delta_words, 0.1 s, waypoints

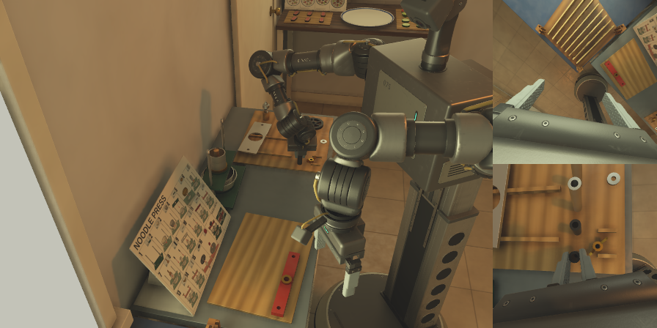R 179 1113 1481, 0 90 44, 100 0 -1, 18. L 143 697 570, 0 100 0, -31 0 95, 110. Base. Camera 1168, -2 61 79, 100 4 0

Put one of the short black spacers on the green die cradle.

R up 6 tipaway 0 close 18 L near 1 B500500500
